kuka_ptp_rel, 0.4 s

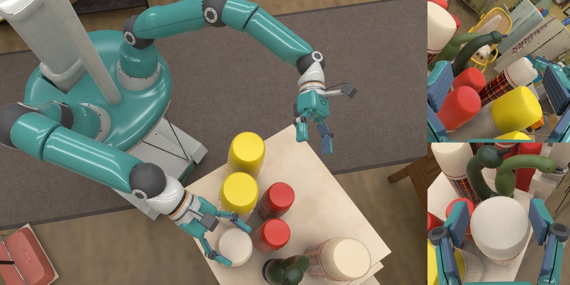R joints -11 23 80 136 -24 28, 703 -195 365, 86 6 -50, 6 -100 0, 67. L joints 3 46 55 77 58 120, 735 92 370, 53 -85 0, -61 -39 69, 96. Torso joints 522. Camera 704 -261 1094, -22 29 -93, 81 58 -1

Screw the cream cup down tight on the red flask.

R: PTP_REL {A1 -0.04, A2 -0.10, A3 0.30, A4 -0.28, A5 0.05, A6 0.34}
R: GRIP(62.3)
L: PTP_REL {A1 0.00, A2 -0.06, A3 0.10, A4 0.03, A5 -0.01, A6 -0.06}
